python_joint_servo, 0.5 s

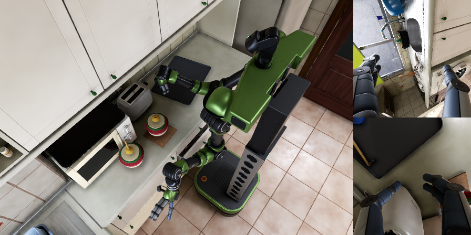R joints -31 32 85 -29 -91 -138, 616 38 1053, -4 -1 -100, -94 33 4, 44, tips 0 -31 146, 12 30 147, -12 30 147. L joints 79 -10 135 -25 -100 4, 66 669 1102, -23 91 -33, -24 -39 -89, 126, tips 0 75 145, 12 -74 147, -12 -74 147. Torso joints 709. Base. Camera -185 769 2382, 37 -39 -84, -77 -63 -5
right.servo_j([-0.535, 0.567, 1.484, -0.502, -1.595, -2.412])
right.gripper.move(0.044)
right.move_thumb(0.000, -0.031, 0.146)
right.move_index(0.012, 0.030, 0.147)
right.move_middle(-0.012, 0.030, 0.147)
left.servo_j([1.376, -0.170, 2.353, -0.432, -1.737, 0.074])
left.gripper.move(0.126)
left.move_thumb(0.000, 0.075, 0.145)
left.move_index(0.012, -0.074, 0.147)
left.move_middle(-0.012, -0.074, 0.147)
torso.move(0.709)
base.move(0.000, 0.000, 0.000)

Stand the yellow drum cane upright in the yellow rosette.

right.servo_j([-0.308, 0.617, 1.254, -0.336, -1.283, -2.631])
left.servo_j([1.377, -0.169, 2.352, -0.432, -1.737, 0.074])
